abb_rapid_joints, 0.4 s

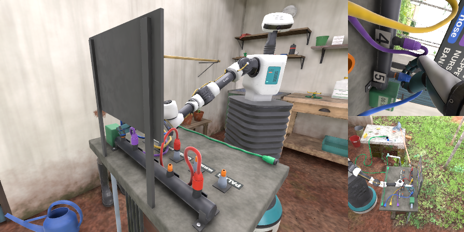R joints 24 55 37 -30 -33 21, 349 -886 100, -36 -83 -43, 88 -45 13, 18, tips 12 29 124, 22 63 126, 5 61 126, -10 43 56, -22 41 51. Torso joints 337. Base. Camera 1010 -754 358, -95 13 -29, 13 99 2
MoveAbsJ [23.7,54.7,36.8,-30.0,-32.7,21.2], vmax, fine, tool0;
g_MoveTo 18.0;
Set_thumb [11.7,29.3,124.2];
Set_index [22.4,63.2,125.8];
Set_middle [4.8,61.5,125.7];
Set_ring [-10.1,42.9,55.7];
Set_little [-21.8,41.4,51.1];
Set_torso [337.4];
Set_base [0.0,0.0,0.0];

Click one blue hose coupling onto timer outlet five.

MoveAbsJ [23.2,53.2,29.0,-47.4,-26.8,42.3], vmax, fine, tool0;
g_MoveTo 3.0;
Set_thumb [19.3,67.9,107.3];
Set_index [20.3,42.4,117.7];
Set_middle [5.0,42.4,116.4];
Set_ring [-10.2,43.2,55.4];
Set_little [-21.1,40.5,51.8];
